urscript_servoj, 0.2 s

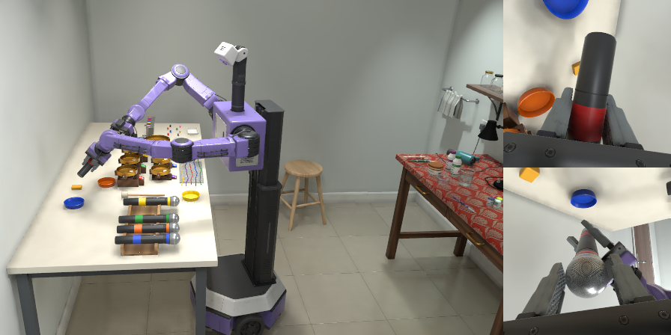R joints 136 36 34 105 165 1 129, 634 -99 237, 65 59 -48, -72 69 -12, 59. L joints 89 9 90 48 82 56 82, 732 -30 156, 44 -49 -75, 72 -30 63, 38. Torso joints 707. Base. Camera 678 2041 1025, -30 -87 -39, -95 31 6
servoj([2.3792, 0.6276, 0.5912, 1.8245, 2.8841, 0.0204, 2.2523]) # right
rq_move(96) # right
servoj([1.5500, 0.1508, 1.5771, 0.8319, 1.4302, 0.9849, 1.4390]) # left
rq_move(151) # left
set_torso([0.707])
set_base([0.000, 0.000, 0.0000])

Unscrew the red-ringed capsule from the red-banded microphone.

servoj([2.3809, 0.6297, 0.5891, 1.8264, 2.9000, 0.0220, 2.5045]) # right
servoj([1.5509, 0.1528, 1.5785, 0.8345, 1.4321, 0.9876, 1.4394]) # left
rq_move(255) # left
set_base([0.000, 0.000, -0.0001])
